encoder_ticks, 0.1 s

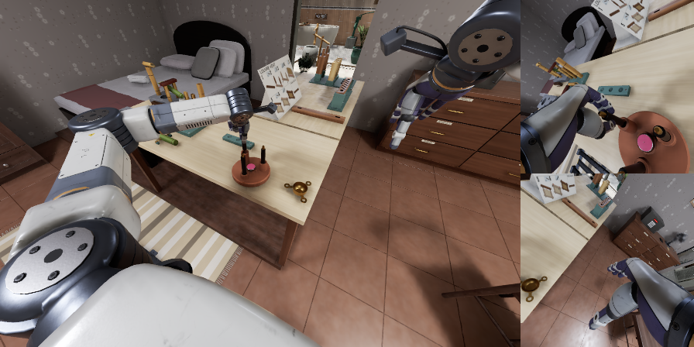R joints 111 26 -84 96 -105 90 -111, 576 -53 342, 0 0 -100, 100 0 0, 96, tips 15 -12 123, 21 106 124, 4 106 125, -13 107 122, -28 104 102. L joints 85 63 -84 104 48 -86 82, 593 393 154, 4 4 -100, -75 -65 -6, 10, tips 14 -34 124, 24 -59 125, 6 -60 126, -10 -43 56, -22 -42 51. Torso joints 646. Camera 120 41 558, 60 35 -72, 50 -86 0
3308,2349,1093,3140,859,3074,781,96,15,-12,123,21,106,124,4,106,125,-13,107,122,-28,104,102,3015,2770,1090,3230,2598,1073,2982,10,14,-34,124,24,-59,125,6,-60,126,-10,-43,56,-22,-42,51,646

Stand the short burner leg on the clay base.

3308,2349,1093,3140,859,3074,781,96,15,-12,123,21,106,124,4,106,125,-13,107,122,-28,104,102,3004,2761,1084,3225,2585,1072,2987,0,14,-43,122,23,-56,124,6,-54,123,-11,-44,55,-21,-41,52,646
